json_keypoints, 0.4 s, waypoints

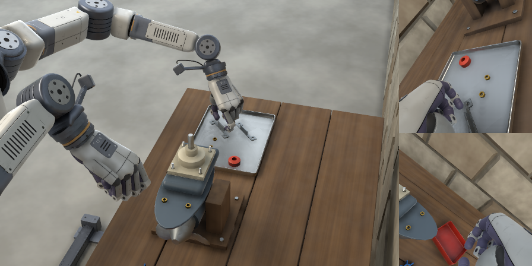R 462 -103 288, -1 0 -100, 99 -10 -1, 5, tips 17 33 106, 18 61 108, 6 44 74, -10 40 66, -21 39 60. L 542 471 15, 0 0 -100, -64 77 0, 26, tips 16 -18 107, 16 -75 108, 7 -43 70, -10 -40 61, -22 -40 55. Base. Camera 767 -799 1012, -18 76 -62, 98 20 -3
{"right": {"points": [462.5, -103.5, 408.2, 449.3, -101.9, 288.3, 474.2, -104.4, 288.2], "thumb": [17.5, 32.6, 106.3], "index": [17.9, 61.5, 107.6], "middle": [5.9, 43.8, 73.9], "ring": [-9.6, 40.2, 66.1], "little": [-21.1, 38.9, 59.8]}, "left": {"points": [541.9, 471.0, 134.9, 527.7, 488.9, 14.9, 557.0, 453.3, 15.0], "thumb": [16.5, -18.3, 106.6], "index": [16.4, -75.5, 107.8], "middle": [6.7, -43.1, 69.9], "ring": [-9.6, -40.2, 61.1], "little": [-21.8, -40.3, 55.1]}, "base": [0.0, 0.0, 0.000]}

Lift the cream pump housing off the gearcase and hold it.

{"right": {"points": [462.5, -103.5, 408.3, 449.4, -101.9, 288.3, 474.1, -104.4, 288.2], "thumb": [17.4, 32.6, 107.0], "index": [18.5, 61.4, 107.5], "middle": [5.8, 44.0, 74.2], "ring": [-9.7, 40.2, 65.4], "little": [-20.9, 38.9, 59.8]}, "left": {"points": [541.9, 471.1, 141.0, 527.8, 488.9, 20.9, 557.0, 453.3, 21.0], "thumb": [16.5, -18.5, 106.5], "index": [16.3, -75.6, 107.8], "middle": [6.7, -43.4, 73.3], "ring": [-9.6, -40.2, 63.8], "little": [-21.6, -39.5, 58.5]}, "base": [0.0, 0.1, 0.000]}
